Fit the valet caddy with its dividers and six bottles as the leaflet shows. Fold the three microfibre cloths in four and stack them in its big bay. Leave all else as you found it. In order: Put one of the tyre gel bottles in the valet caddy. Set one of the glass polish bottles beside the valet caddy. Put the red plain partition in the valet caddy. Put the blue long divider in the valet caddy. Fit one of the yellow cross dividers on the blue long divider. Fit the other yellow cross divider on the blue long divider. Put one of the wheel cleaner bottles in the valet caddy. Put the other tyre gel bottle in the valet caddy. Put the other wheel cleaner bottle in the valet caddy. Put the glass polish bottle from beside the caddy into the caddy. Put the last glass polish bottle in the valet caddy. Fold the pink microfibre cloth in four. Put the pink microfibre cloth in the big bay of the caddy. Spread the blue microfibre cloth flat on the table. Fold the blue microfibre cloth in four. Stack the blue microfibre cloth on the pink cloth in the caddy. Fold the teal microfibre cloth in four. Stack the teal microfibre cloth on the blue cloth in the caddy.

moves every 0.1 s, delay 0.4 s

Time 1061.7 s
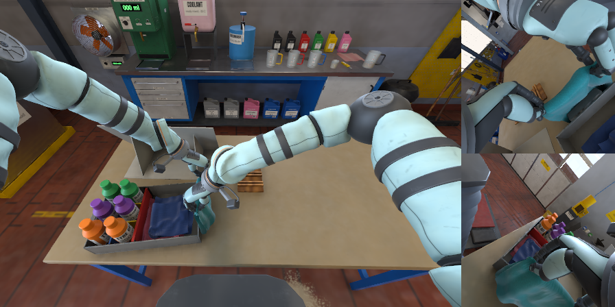C546 R471624312501600500401501490000t513536603i517549604m504548604e557546315 L469624341494600499401494490000t514458602i518451606m505465600e421520307 E500545

R487506497500500499500 L487506497499500504500e496505501
R488506497 L488506498499500504500e496505501
R488507497501500499500 L488507498500499504500t504471480e501504502
R488508497 L488508497500500505500e502504502
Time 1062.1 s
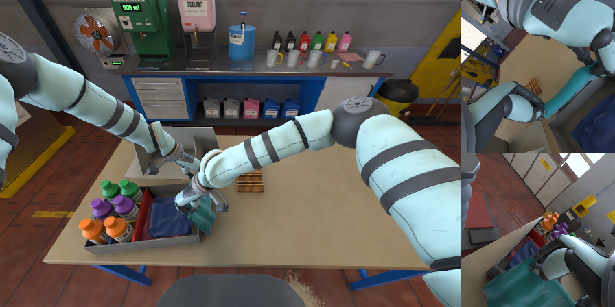C546 R466627311501600500401501490000t513536603i517549604m504548604e552548315 L463626340490599499401489490000t514458602i518451606m505465600e420520307 E500545

R488507498 L488507497500500505500e499506502
R488507498500500499500 L489507498500500504500e498507502
R489508497 L489508498500500504500e498507502
R489509497 L489509498500500504500e498508502
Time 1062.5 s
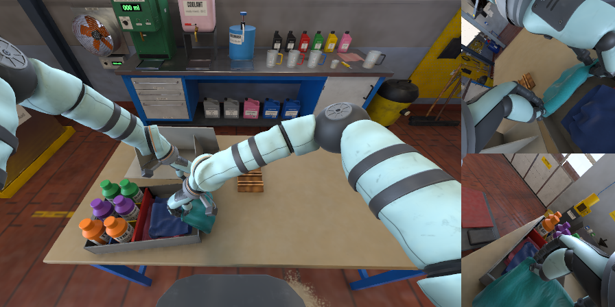C546 R459631310503600500401503490000t513536603i517549604m504548604e544552314 L456631340483598498402483490000t514458602i518451607m505465600e419522307 E500545

R489509498501500500500 L490509498500500504500e497509502
R490509498 L491509498500500504500
R491509498500500499500 L491509498500500503500
R492508497 L492509497500500503500
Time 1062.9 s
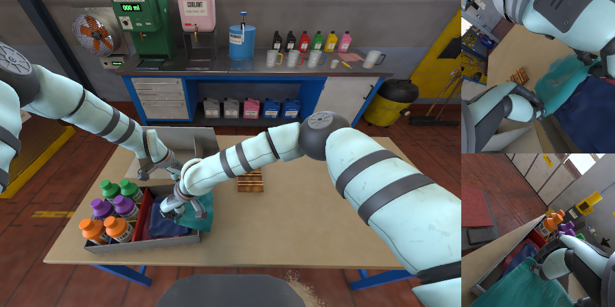C546 R453635310504600500401504490000t513536603i517549604m504548604e538556312 L450635339477597498403476490000t514458602i519451607m505465600e418525308 E500545

R493507497 L493508498e497510502
R495505498501500500500 L495505498500500502500e496508501
R497503499 L496503499
R499501499 L499501499
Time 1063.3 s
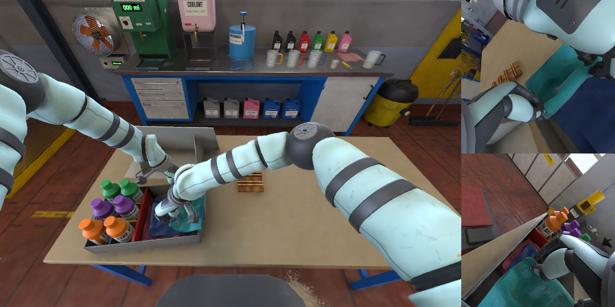C546 R449639309505600500401505490000t513536603i517549604m504548604e534560311 L446639339472596497404472490000t514458602i519451607m505465600e417527308 E500545

hold
hold
hold
hold
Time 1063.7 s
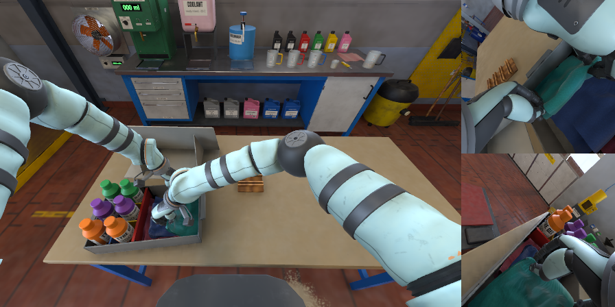C546 R446642309506600501401506490000t513536603i517549604m504548604e531563309 L443642338470595497405470490000t514458602i519450607m505465600e416530309 E500545

hold
hold
hold
hold
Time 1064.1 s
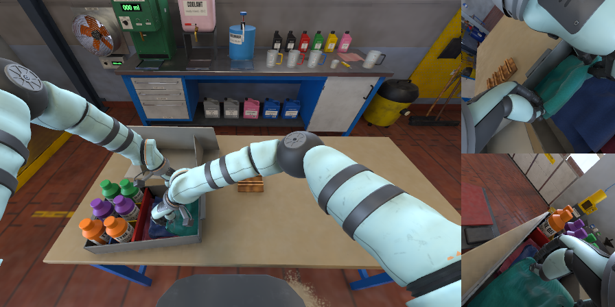C546 R446643309506600501401506490000t513536603i517549604m504548604e531563309 L443642338470595497405470490000t514458602i519450607m505465600e416530309 E500545

R500500498 L500500499500500501500
R498501498500500501500 L498502498499500502500
R496503498500500502500 L495503498499500503500e499505501
R494504498500500502500 L494504498500500504500e498506501
R493504498500500502500 L493504498500500504500e499506501
R493505498500500503500 L493505498500500504500e500505501
R493505498500500504500 L493505499500499504500e500505501
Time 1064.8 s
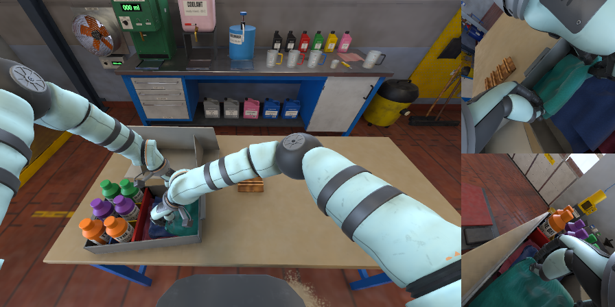C546 R445643309505600501401505489000t513536603i517549604m504548604e530564309 L442644338468595496406468491000t514458602i519450607m505465600e417531309 E500545

R493504498500501504500e499515495 L493504499500499503500e499505501
R493505497500500504500e501519495 L493505497500500503500e499506501
R493504498500500504500e501519494 L492504498500500504500e499506501
R493503498499500505500e501519493 L492504498500500504500e499506501
